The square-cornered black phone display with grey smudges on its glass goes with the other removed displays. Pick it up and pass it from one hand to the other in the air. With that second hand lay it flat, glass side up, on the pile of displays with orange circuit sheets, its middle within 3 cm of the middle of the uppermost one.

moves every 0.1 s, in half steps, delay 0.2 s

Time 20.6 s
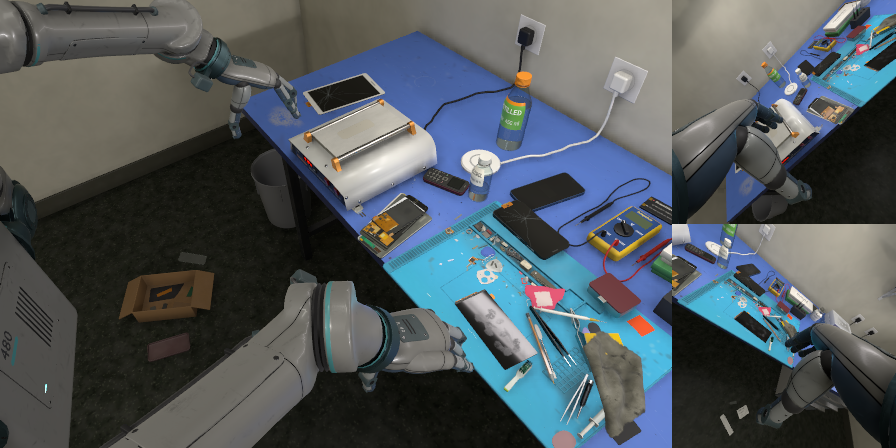C547 R513643321500600500591500542093t515490622i521603619m504605623r487605619l472601598e439571244 L459628434500600499409500458093t515510622i521397619m504395623r487394619l472398598e388553360

hold
R500506500 L500506500
R500520500e500518500 L500520500e500518500
R500536500e500536500 L500536500e500536500
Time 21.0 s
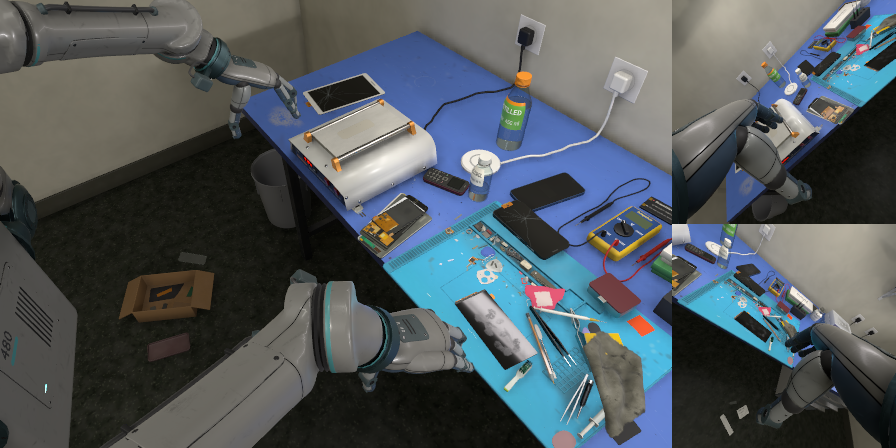C547 R513643321501600500591500542093t515490622i521603619m504605623r487605619l472601598e439571244 L459628434500600499409500458093t515510622i521397619m504395623r487394619l472398598e388553360

R500546500e500544500 L502546499e500544500
R500546500e500542500 L502546499e501542502
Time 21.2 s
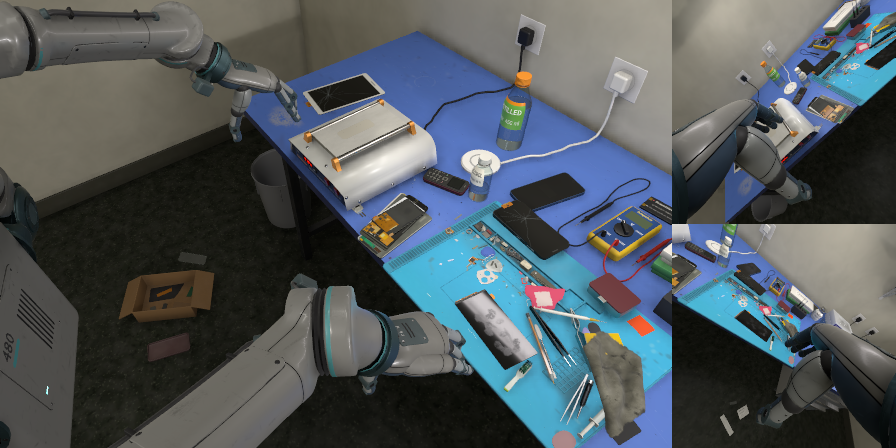C547 R512646321501600500591500542093t515490622i521603619m504605623r487605619l472601598e439572244 L459631434500600499409500458093t515510622i521397619m504395623r487394619l472398598e388554360

R500538500e500540500 L500538500e500540500
R500524500e497532499 L498524501e499534496
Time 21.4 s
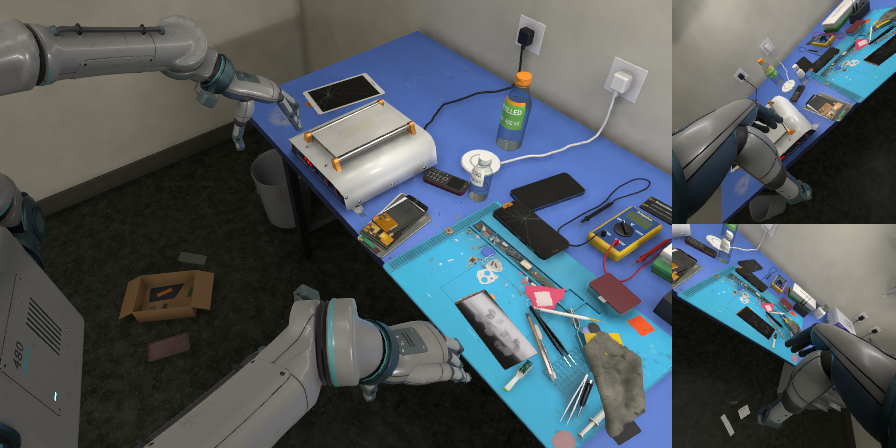C547 R513652321500600500591500542093t515490622i521603619m504605623r487605619l472601598e439579244 L460638434500600499409500458093t515510622i521397619m504395623r487394619l472398598e388562360

hold
hold
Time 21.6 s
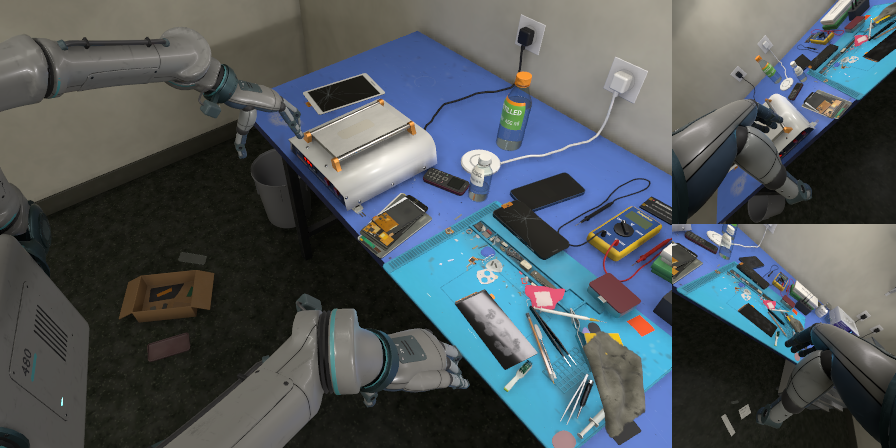C547 R513655321500600500591500542093t515490622i521603619m504605623r487605619l472601598e439583244 L459641434500600499409500458093t515510622i521397619m504395623r487394619l472398598e388565360

hold
hold
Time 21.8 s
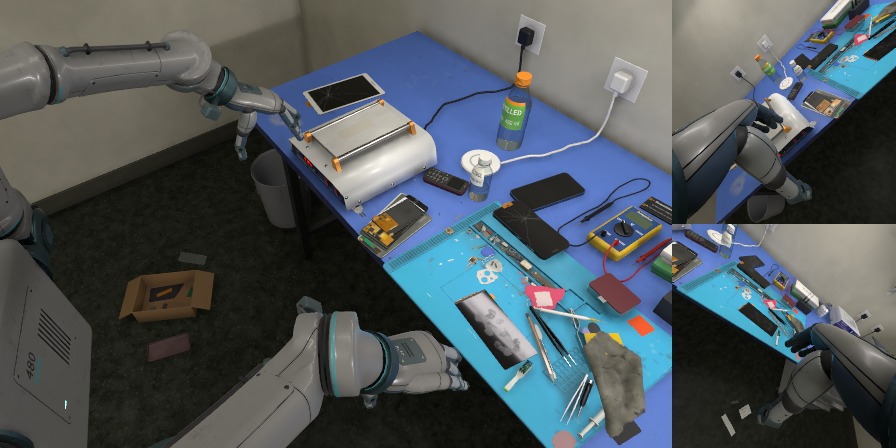C547 R513655321501600500591500542093t515490622i521603619m504605623r487605619l472601598e438583244 L459640434500600499409500458093t515510622i521397619m504395623r487394619l472398598e388566360

hold
Rt504502501i500502499
Rt528517502i501509496m500507498r500502499
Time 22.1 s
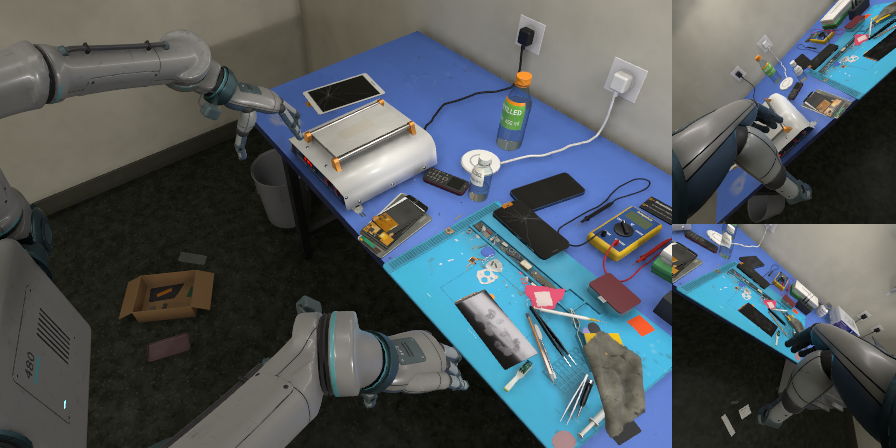C547 R513655321500600500591500542093t515490622i521603619m504605623r487605619l472601598e438583244 L459641434500600499409500458093t515510622i521397619m504395623r487394619l472398598e388566360

Rt553547492i503524486m500522493r499508497l498504498
Rt554574473i505530479m500530487r497524486l494510493
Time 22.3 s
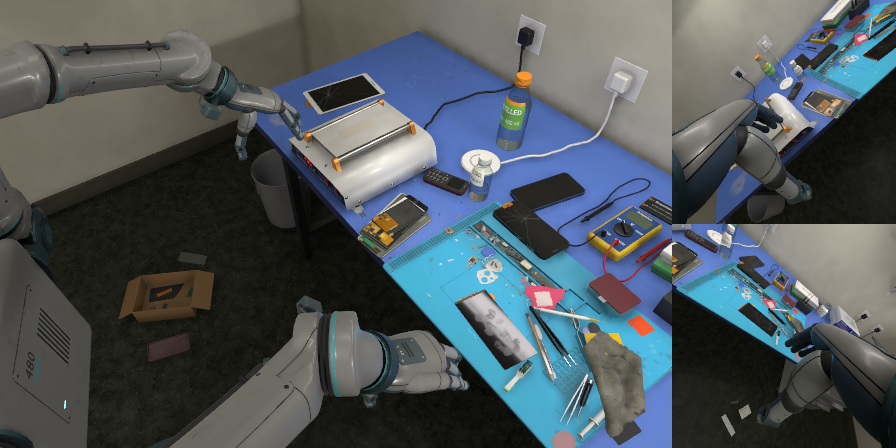C547 R513655321500600500591500542093t524494624i521607618m504607622r487606619l472601598e438583244 L459641434500600499409500458093t515510622i521397619m504395623r487394619l472398598e388566360

Rt523586456i504525479m501533479r496531477l491515487
Rt488570459i503514486m501518487r496523481l491514485
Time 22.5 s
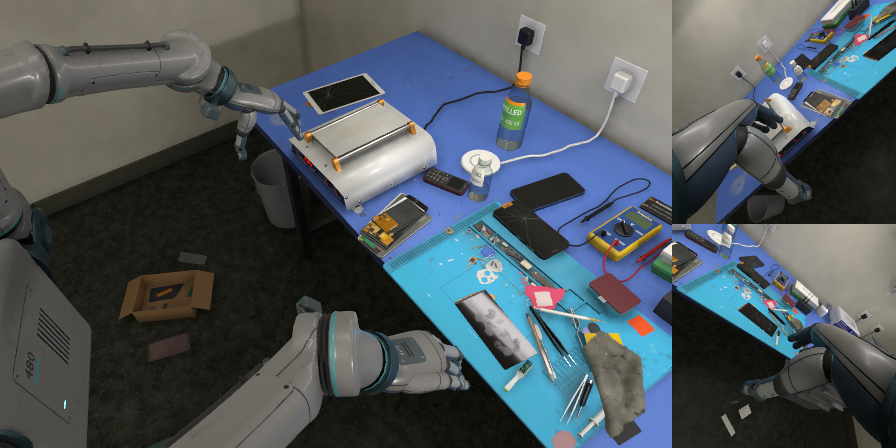C547 R513655321500600500591500542078t569533615i524626606m504626616r486616615l469606596e438583244 L459641434500600499409500458093t515510622i521397619m504395623r487394619l472398598e388566360

Rt476542475m500510491r498511489
Rt487514492i500498502m500506493r499506493l498502497
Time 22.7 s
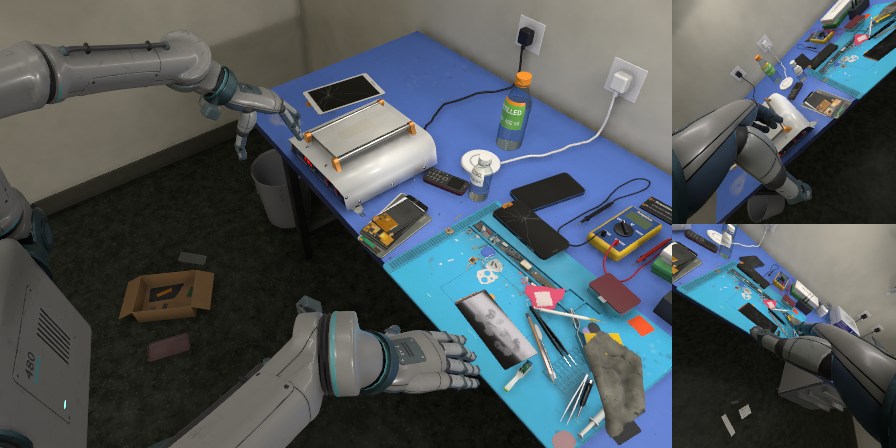C547 R513655321500600500591500542039t573587584i526638595m505643604r483636599l463616586e438583244 L459641434500600499409500458093t515510622i521397619m504395623r487394619l472398598e388566360

Rt496502500i499487511m500499501r500501498l500499501
Rt500498503i498469517m500479513r501488509l501494506
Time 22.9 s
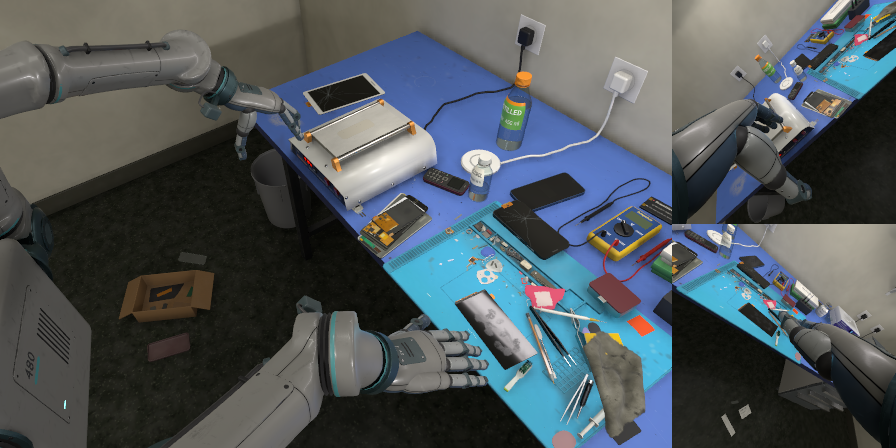C547 R513655321500600500591500542025t559602574i527639594m504646600r483640595l461620582e438583244 L459641434500600499409500458093t515510622i521397619m504395623r487394619l472398598e388566360

Rt504496503i497462514m500464518r502467518l503481513
Ri498467506m500458511r503457515l504471513
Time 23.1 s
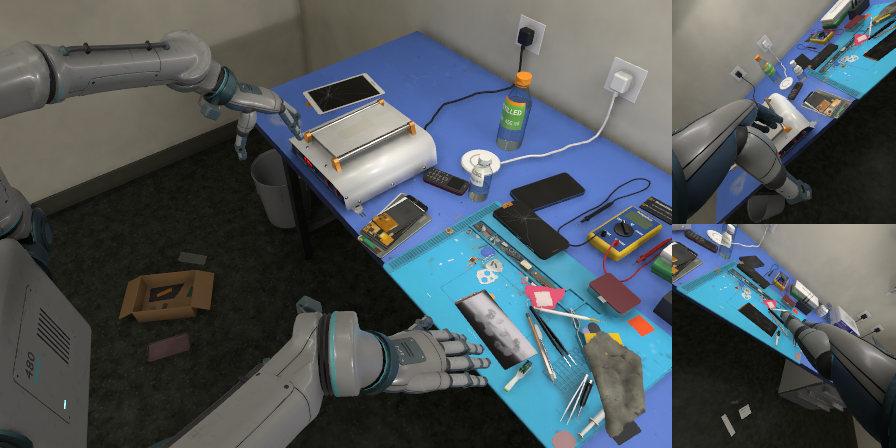C547 R513655321500600500591500542017t560601576i526625605m504641606r483637597l461617585e438583244 L459641434500600499409500458093t515510622i521397619m504395623r487394619l472398598e388566360

Rm500470504r502463506l505468507
Ri500491499r502478500
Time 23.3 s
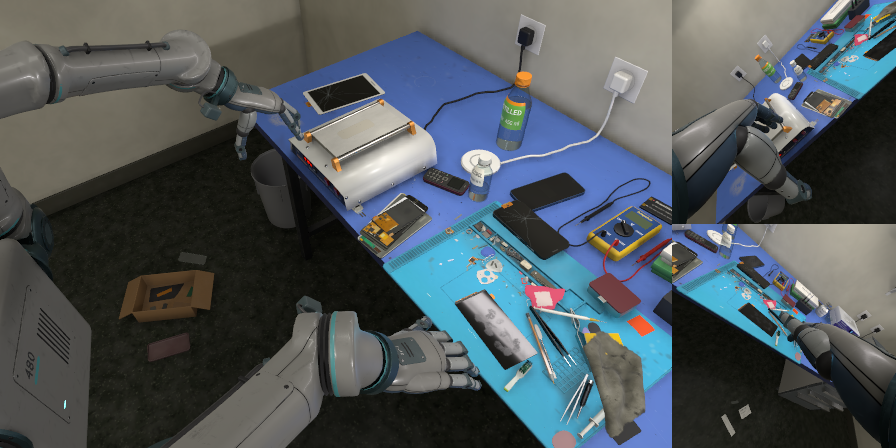C547 R513655321500600500591500542000t562599578i524599612m504612617r485610611l464601595e438583244 L459641434500600499409500458093t515510622i521397619m504395623r487394619l472398598e388566360

Rt501498501i500495498m500491499r501490499
Rl501494499
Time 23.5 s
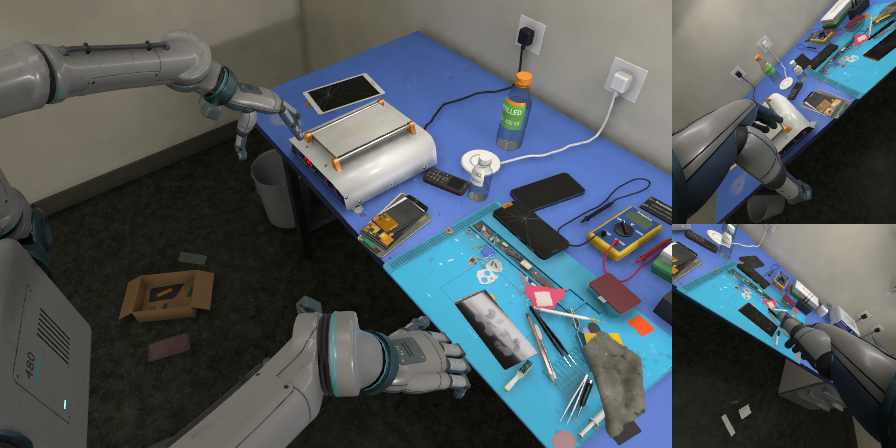C547 R513655321500600500591500542000t563598578i524592611m505598617r486591611l467582597e438583244 L459641434500600499409500458093t515510622i521397619m504395623r487394619l472398598e388566360

Rt501498501
R502502506501498502500
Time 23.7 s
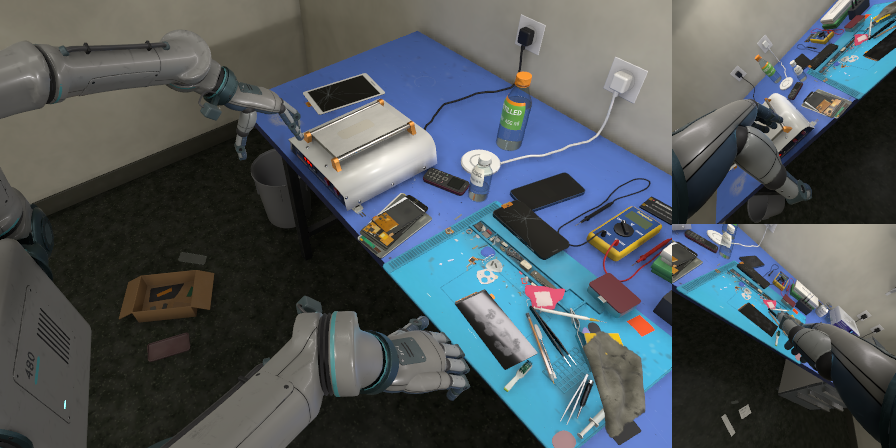C547 R513655321500600500591500542000t564597579i524589610m505594616r486588611l467579597e438583244 L459641434500600499409500458093t515510622i521397619m504395623r487394619l472398598e388566360

R506508517503494503500e511502511
R511514530508488504500e516504520
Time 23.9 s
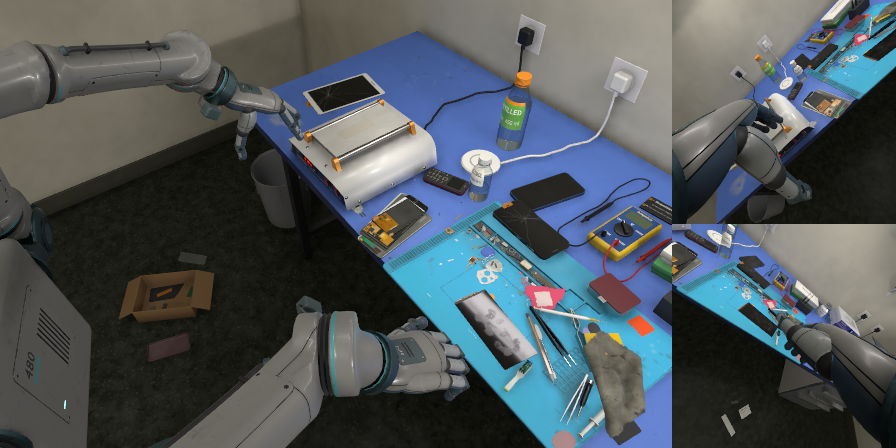C547 R513655321500600500591500542000t564596579i524589609m505593616r486587611l468577596e439584245 L459641434500600499409500458093t515510622i521397619m504395623r487394619l472398598e388566360

R516518543512484504500e524508525
R521520556516482503500e532512533
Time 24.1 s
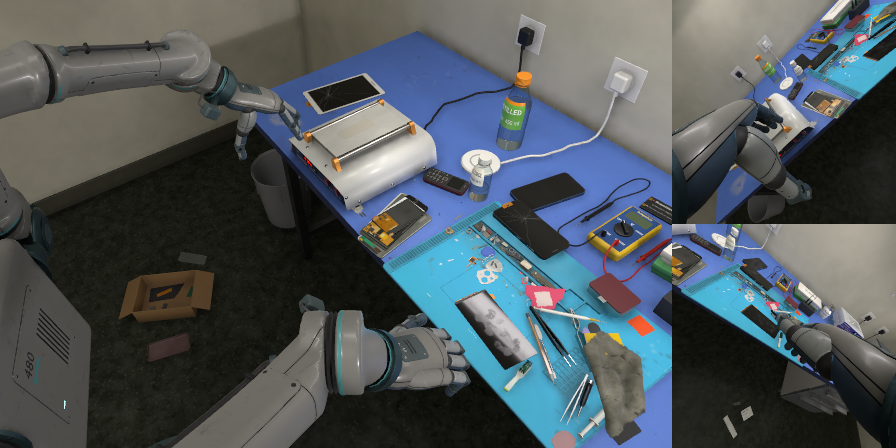C547 R514657325499600502589500546000t565596579i524589609m505593616r486587611l468577596e441584247 L459641434500600499409500458093t515510622i521397619m504395623r487394619l472398598e388566360

R530524568519480499500e537518542
R537526578522480496500e542526549
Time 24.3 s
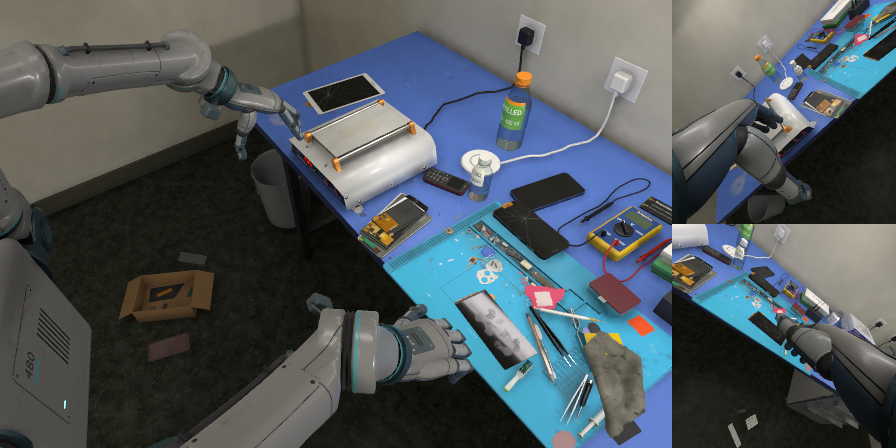C547 R516659331497600507586499552000t565596579i524589609m505593616r487587611l468577596e444585250 L459641434500600499409500458093t515510622i521397619m504395623r487394619l472398598e388566360

R547526585526482490500e543532552
R556526588528484483500e542536557
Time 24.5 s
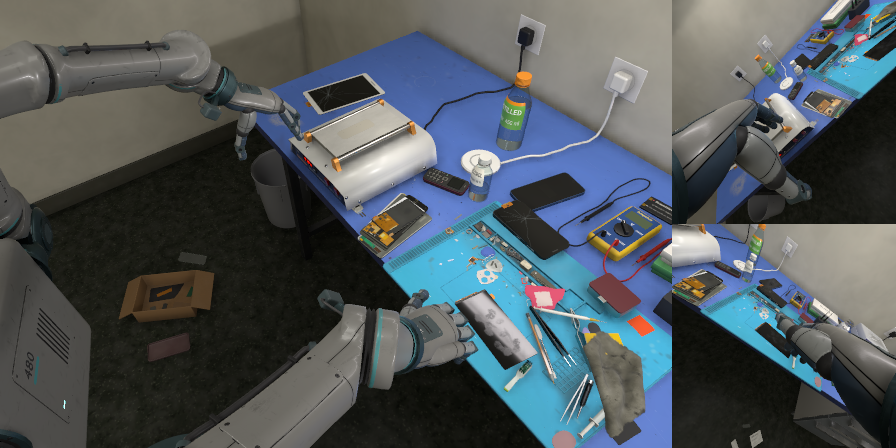C547 R520662339497599515581494558000t565596580i524589609m505593616r487587611l468577596e448588256 L459641434500600499409500458093t515510622i521397619m504395623r487394619l472398598e388566360

R564528587528490477500e544546561
R570530585528496472500e543554563
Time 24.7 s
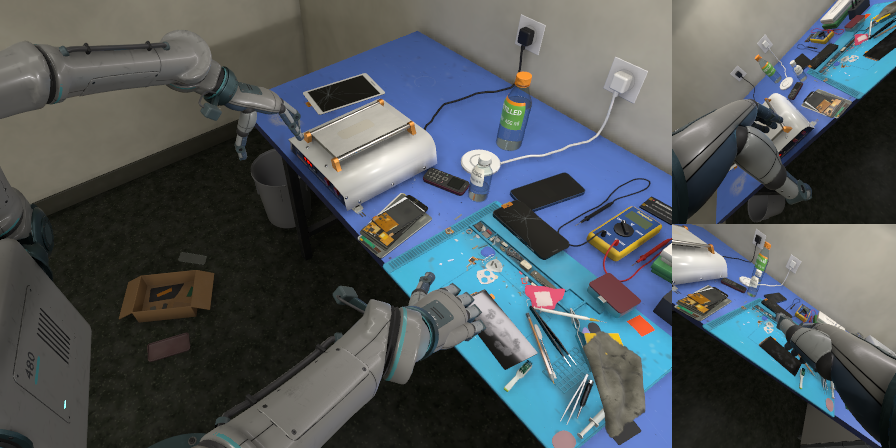C547 R525664349501597524577484562000t565596580i524589609m505593616r487587611l468577596e453592262 L459641434500600499409500458093t515510622i521397619m504395623r487394619l472398598e388566360

R573532575525502469500
R575538564520510467500e532564563
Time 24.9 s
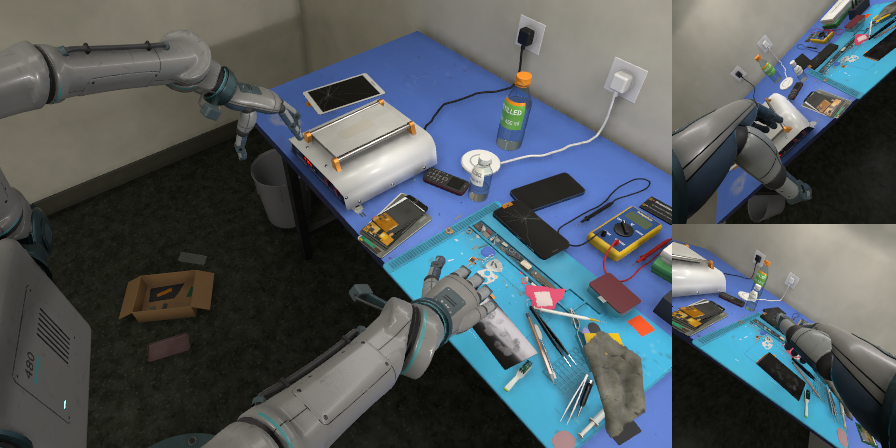C547 R533667359509594534573471562000t565595580i524589609m505593616r487587611l468577596e458598268 L459641434500600499409500458093t515510622i521397619m504395623r487394619l472398598e388566360

R570542551516516468500e527566560
R566546535510522469500e520568554
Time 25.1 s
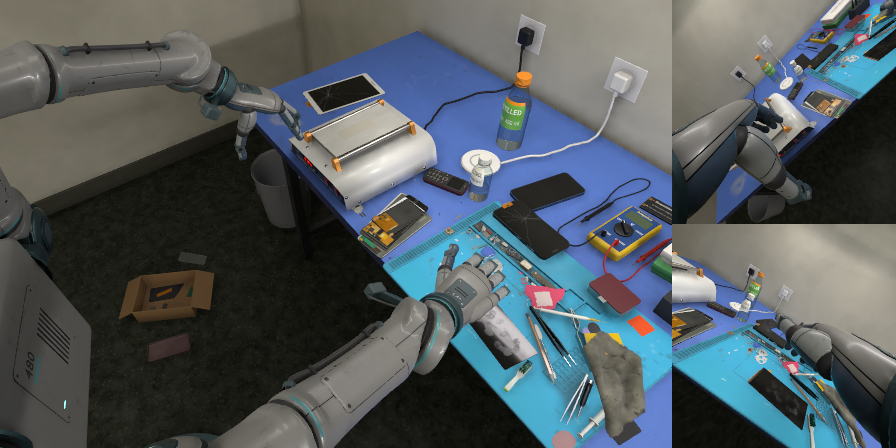C547 R540670365517590539571461559000t565595580i524589609m505593616r487587611l468577596e460601272 L459641434500600499409500458093t515510622i521397619m504395623r487394619l472398598e388566360

R559550521505526473500e514566550
R548554510500528477500e510566545
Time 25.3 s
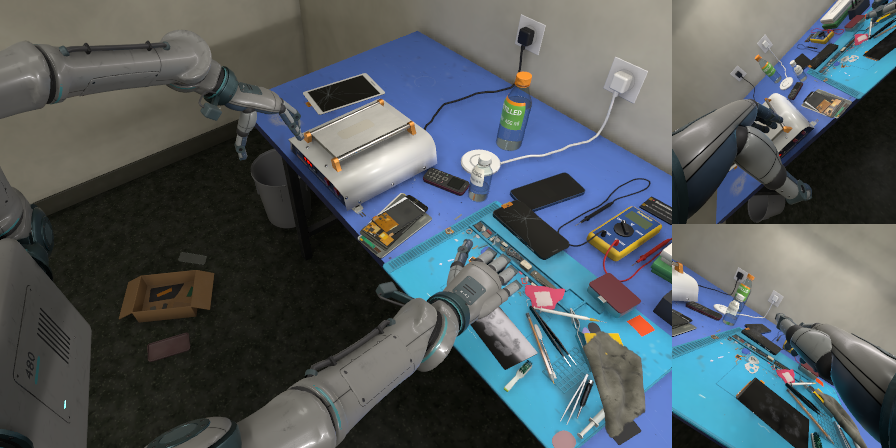C547 R549676371533585542570449550000t565595580i524589609m505593616r487587611l468577596e464612281 L459641434500600499409500458093t515510622i521397619m504395623r487394619l472398598e388566360

R537552501496528482500e504556539
R526550495493526488500e504552533
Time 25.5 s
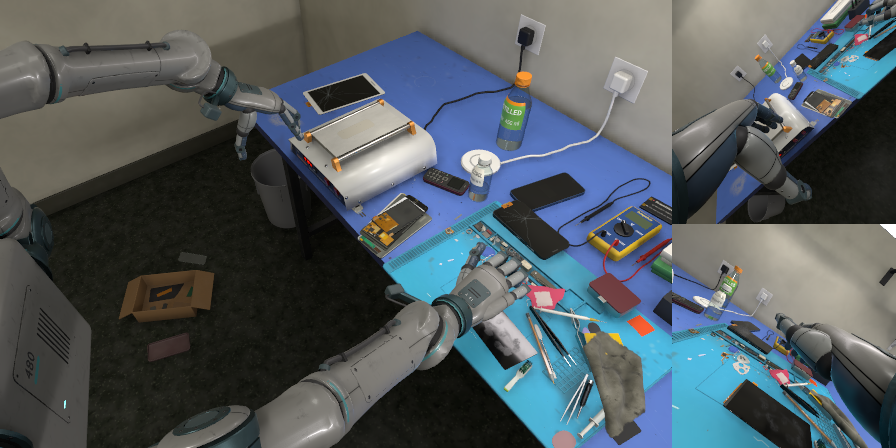C547 R555681372543582538570443543000t565595580i524589609m505593616r487587611l468577596e465619286 L459641434500600499409500458093t515510622i521397619m504395623r487394619l472398598e388566360

R519542493495522491500e498540524
R512530493496516495500e499530522
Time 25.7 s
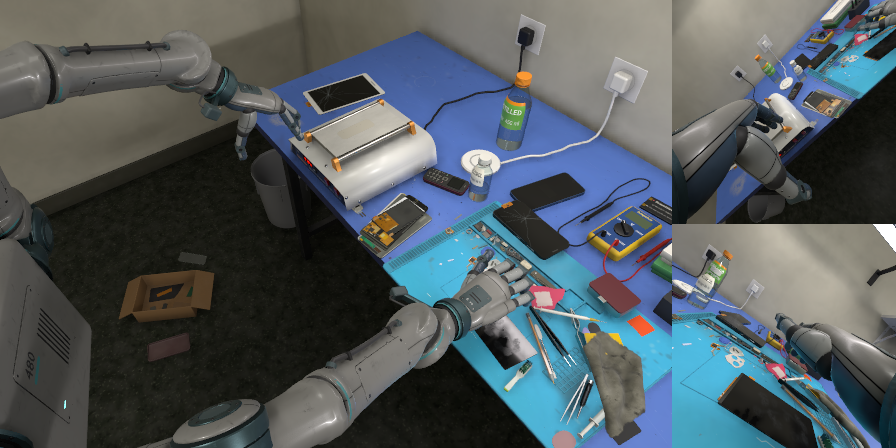C547 R558687371550580531571441538000t565595580i524589609m505593616r487587611l468577596e465624290 L459641434500600499409500458093t515510622i521397619m504395623r487394619l472398598e388566360

R507518495497510497500
R501508497
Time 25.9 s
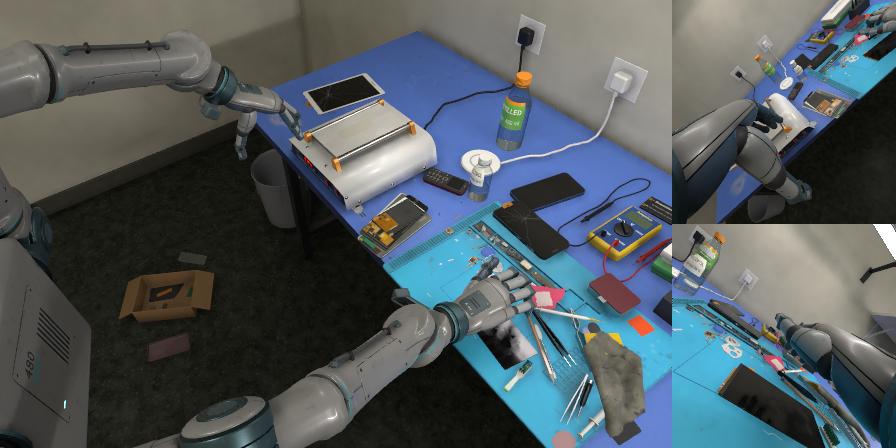C547 R560690370554580527572440534000t565595580i524589609m505593616r487587611l468577596e465628292 L459641434500600499409500458093t515510622i521397619m504395623r487394619l472398598e388566360

hold
hold
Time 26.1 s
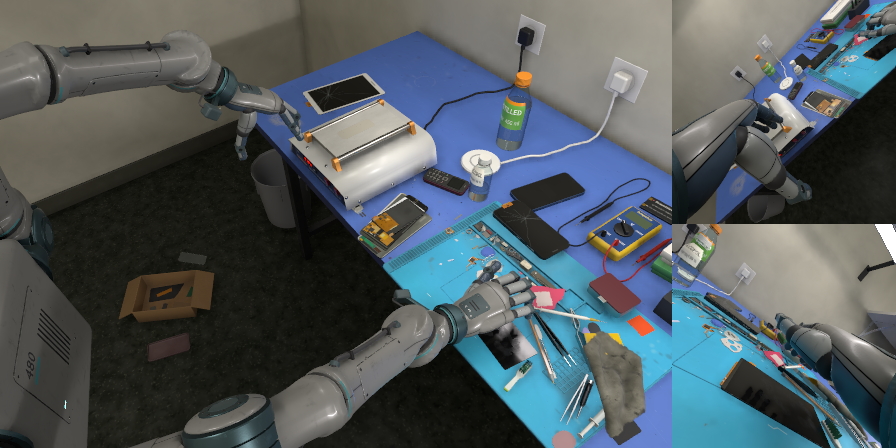C547 R560691370555580526572440533000t565595580i524589609m505593616r487587611l468577596e464628292 L459641434500600499409500458093t515510622i521397619m504395623r487394619l472398598e388566360

hold
R500504500
R499514498
